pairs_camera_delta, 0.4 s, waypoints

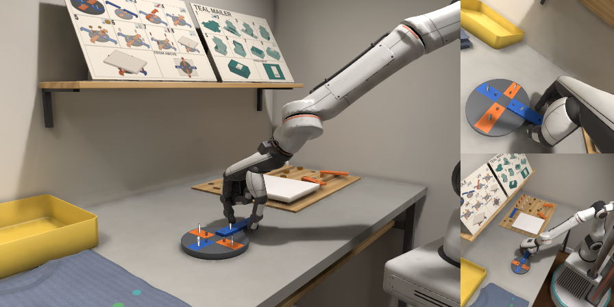R 28 166 928, -6 99 14, -75 -14 65, 25, tips 21 35 176, 21 98 178, 9 63 94, -14 58 84, -30 56 76. Base. Camera 358, 0 -98 -18

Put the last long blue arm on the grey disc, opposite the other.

position x=-1 y=-26 z=-5 rotation rx=+0.0 ry=+0.0 rz=+0.1 grip=+2 thumb thumb_x=+0 thumb_y=-1 thumb_z=+0 index index_x=+0 index_y=+1 index_z=+0 middle middle_x=+0 middle_y=+0 middle_z=+8 ring ring_x=+0 ring_y=-2 ring_z=+9 little little_x=+0 little_y=+0 little_z=+6 | base forward=+0 left=+0 turn_left=+0.0
